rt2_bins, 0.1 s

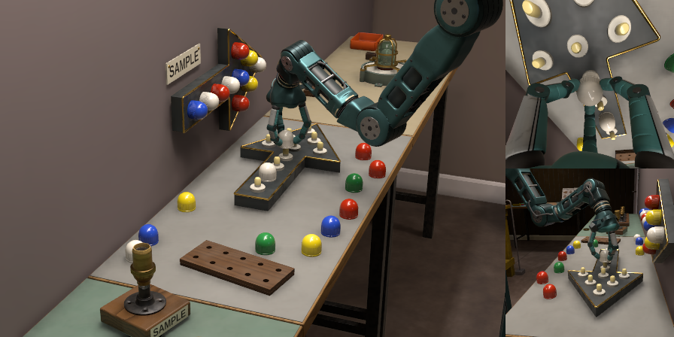R 512 -225 91, 0 0 -100, -60 80 0, 34, tips 0 -26 151, 23 13 152, -21 12 151. Base. Camera -32 1691 887, 29 -87 -41, -95 -31 0

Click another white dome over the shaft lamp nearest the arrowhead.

0 128 128 123 128 128 128 221 128 128 128 128 128 128 128 128 128 128 128 128
